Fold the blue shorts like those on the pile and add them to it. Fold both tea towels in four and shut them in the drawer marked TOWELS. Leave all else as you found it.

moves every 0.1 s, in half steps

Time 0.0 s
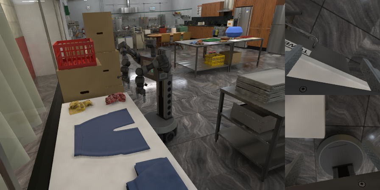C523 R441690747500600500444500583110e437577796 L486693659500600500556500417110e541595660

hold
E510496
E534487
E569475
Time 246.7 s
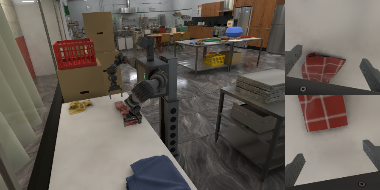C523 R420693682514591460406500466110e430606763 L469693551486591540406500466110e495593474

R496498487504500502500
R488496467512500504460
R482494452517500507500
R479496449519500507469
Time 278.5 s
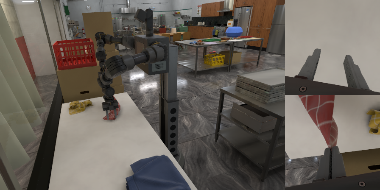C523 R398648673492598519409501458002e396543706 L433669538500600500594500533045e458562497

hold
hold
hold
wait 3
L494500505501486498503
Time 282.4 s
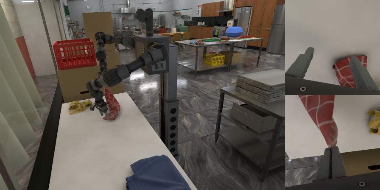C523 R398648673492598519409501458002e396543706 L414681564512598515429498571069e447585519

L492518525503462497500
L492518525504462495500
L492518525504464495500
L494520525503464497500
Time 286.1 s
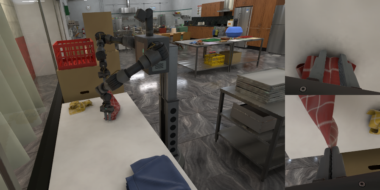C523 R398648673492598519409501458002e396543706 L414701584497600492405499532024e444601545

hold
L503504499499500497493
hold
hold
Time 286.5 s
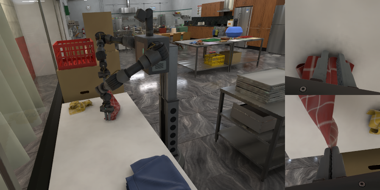C523 R398648673492598519409501458002e396543706 L414701584497600492405500532017e444601546

L501504498500500500500
L501504498500500500491
L503504499500500500492
L503504499500500500495
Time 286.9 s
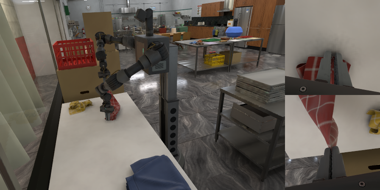C523 R398648673492598519409501458002e396543706 L414701584497600492405500532008e444601545

hold
hold
hold
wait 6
R499498497498502499500 L499490497
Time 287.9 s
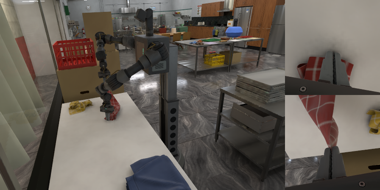C523 R398648673492598519409501458002e396543706 L414701584497600492405500532002e444601545

R497498495496502499500 L500476494
R497498495494502498500 L499466491
R497500495494502498500 L501464490
R498500493496504499500 L502462488
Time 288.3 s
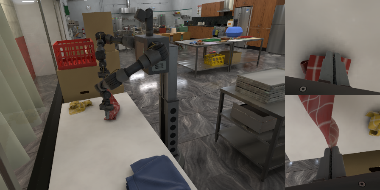C523 R397648672493598516408500460002e396543708 L414695582497600492405500532002e444598542

R498500493496504499500 L502462486
R498500493496502499500 L503460484e492470479
R498500493494502498500e503510518 L505462485e490462480
R498500493494502498500e503516518 L507460485501498498500e487454481
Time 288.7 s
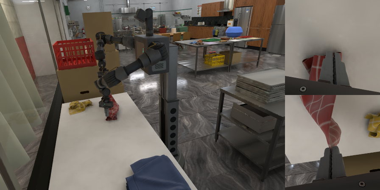C523 R397648670494599513408500462002e396543709 L415687579497600492405499532002e442593537

R499500496494502498500e502518520 L509460486501494498500e488450479
R499500496496502499500e502512513 L509458484503486499500e488448479
R498500493496502499500 L510458480503480499500e491448474
R499502491494502498500 L512456476503478499500e498454468
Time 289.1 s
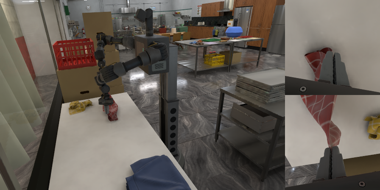C523 R396648669496599510407500463002e397546712 L416679576498600493403500522002e440583533

R499502491494502498500 L514458475504478499500e503462463
R498504493494504498500 L517456474504476499500e503454463
R498504493494504498500 L517456472503476499500e506454462
R498504493494502498500 L519454468503476499500e508454461
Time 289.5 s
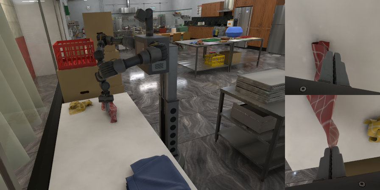C523 R396649668497600506406500465002e397547714 L419670571499600495400499507002e441574526

R498504493494502498500 L521456467504478499500
R498506493494502498500 L524454465504478499500
R498506493494502498500 L525454462504476499500e522462450
R499506491494502498500 L525452460503476499500e521448454
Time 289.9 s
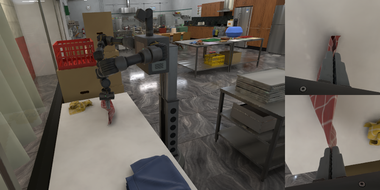C523 R396650666499600503406500465002e397548716 L424661564500600498400499491002e444567516

R498506493494502498500 L527454460503478499500e522450457
R499508496496502499500 L525458466503480499500e523462459
R499506496496502499500 L522464469503482499500
R500504494 L516472476503486499500
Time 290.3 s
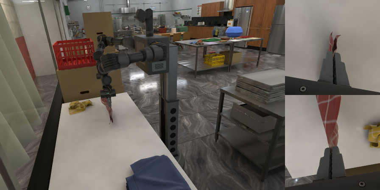C523 R395651665500600500406500467002e398550717 L429654557500600500402500478002e449559508

R499502496 L512480483502490501500
L505490491
L501496496
hold
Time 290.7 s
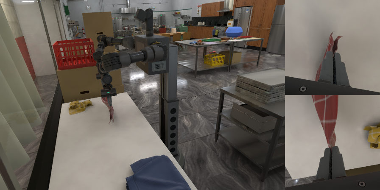C523 R395652665500600500406500467002e398550716 L430652555500600500403500475002e451557505

hold
hold
hold
hold
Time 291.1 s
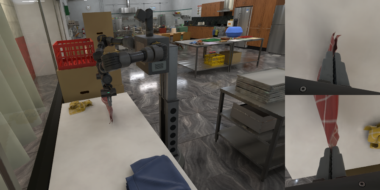C523 R395652665500600500406500467002e398550716 L430652555500600500403500475002e451557505

hold
R500498500e501502504 Le503500499
Re503504505 L502498501e500502500
Re503504505 Le501506498
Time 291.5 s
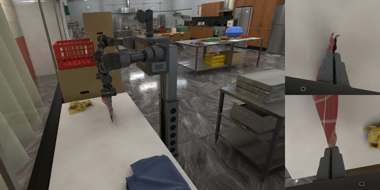C523 R395652665500600500406500467002e398550717 L430652556500600500403500475002e451558505

Re505506506 Le503506499
Re505508506 Le503506499
Re506512508 L500500500501500498500e503508499
Re506510508 Le503508499
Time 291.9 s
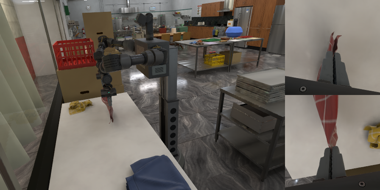C523 R395651665500600500406500467002e399552718 L430652556500600501403500475002e452559504

Re508510507 L500498500e505510497
Re508512507 Le505512497
Re510514507 Le507512498
Re510516509 Le506512500
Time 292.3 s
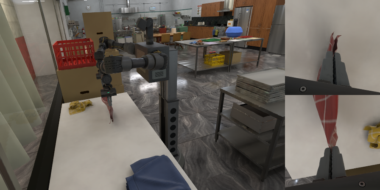C523 R395652665500600500406500467002e400555719 L430651555500600501403500475002e453561504

R500498500e510516507 Le506512500
Re510516507 Le508512501
Re512516508 Le509514499
Re513516506 Le511514499
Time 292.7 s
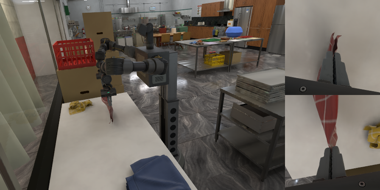C523 R395651665500600500406500467002e402558720 L430652556500600501403501475002e455564504

Re513516506 Le510514501
Re513518506 Le510514501
Re513518506 Le510514501
R500502500e513518506 Le510514501
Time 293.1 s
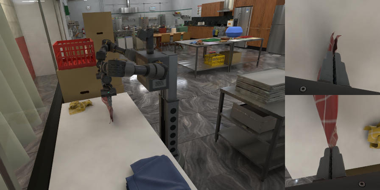C523 R395651665500600500406500467002e405562722 L430651555500600501403501475002e457567504

Re511516506 Le510514501
Re511514504 L500502500e508512502
Re510512503 Le508510502
Re510512503 Le508510502
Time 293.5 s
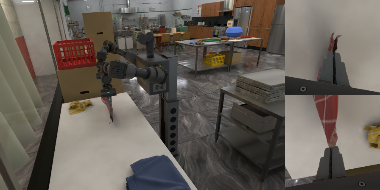C523 R395651665500600500406500467002e407564722 L430652556500600501403501475002e459569504

Re507512504 Le506510502
hold
Re503506503 Le504506501
R500502500
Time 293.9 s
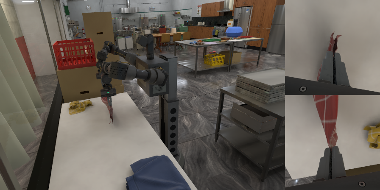C523 R395651665500600500406500467002e408566722 L430652556500600501403501475002e460570504

hold
hold
hold
hold
R520502498499500496500e506492500 L522502497503498497500e514494488
